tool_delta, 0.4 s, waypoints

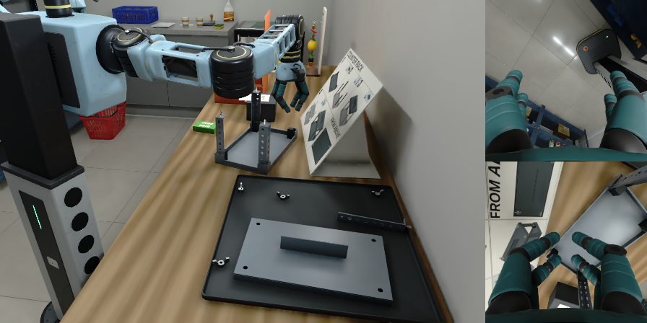R 143 381 1026, 7 100 -2, -96 6 -26, 15, tips 19 -16 131, 19 15 131, -19 15 131, -19 -15 131. L -584 230 1363, 0 100 0, 53 0 -85, 112, tips 19 66 131, 19 -66 131, -19 -66 131, -19 66 131. Base. Camera 1404, 0 49 87, 100 0 0

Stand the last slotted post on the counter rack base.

R625501536499502582501t500500500i500500501m500500500r500499500 L500500500500500500500 B500500500
